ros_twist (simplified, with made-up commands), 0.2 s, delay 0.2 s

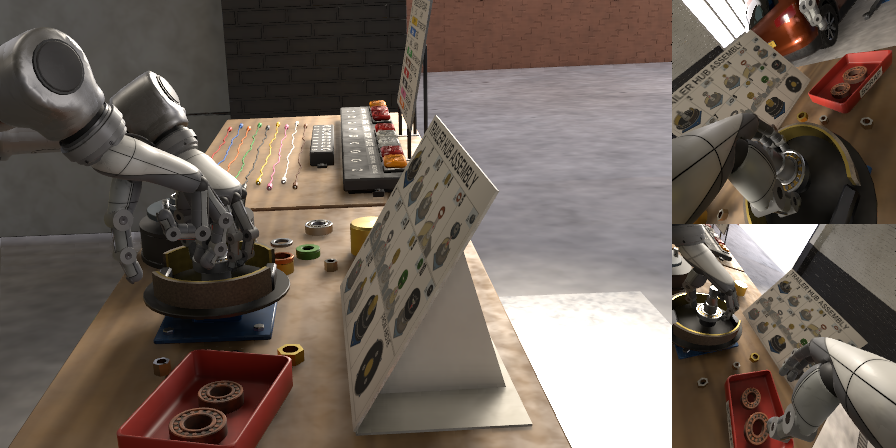R 594 -277 193, 0 0 -100, 86 51 0, 61, tips 12 12 134, 25 90 135, 7 90 135, -11 43 72. L 593 5 98, 0 0 -100, -87 49 0, 58, tips 12 -13 134, 26 -88 135, 7 -87 135, -11 -47 60. Base. Camera 789 -1104 487, -2 95 -30, 100 1 -4

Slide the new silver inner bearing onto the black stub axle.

right_twist: {linear: {x: 0.000, y: 0.000, z: 0.000}, angular: {x: 0.00, y: 0.00, z: 0.00}}
right_gripper: {position: 0.061}
right_thumb: {thumb_x: 0.000, thumb_y: 0.000, thumb_z: 0.000}
right_index: {index_x: 0.000, index_y: 0.000, index_z: 0.000}
right_middle: {middle_x: 0.000, middle_y: 0.000, middle_z: 0.000}
right_ring: {ring_x: 0.000, ring_y: 0.000, ring_z: 0.000}
left_twist: {linear: {x: 0.001, y: -0.003, z: 0.130}, angular: {x: 0.00, y: 0.01, z: -0.05}}
left_gripper: {position: 0.077}
left_thumb: {thumb_x: -0.003, thumb_y: 0.017, thumb_z: 0.000}
left_index: {index_x: -0.002, index_y: -0.021, index_z: 0.000}
left_middle: {middle_x: 0.000, middle_y: -0.018, middle_z: 0.000}
left_ring: {ring_x: 0.000, ring_y: 0.011, ring_z: 0.027}
cmd_vel: {linear: {x: 0.000, y: 0.000}, angular: {z: 0.00}}
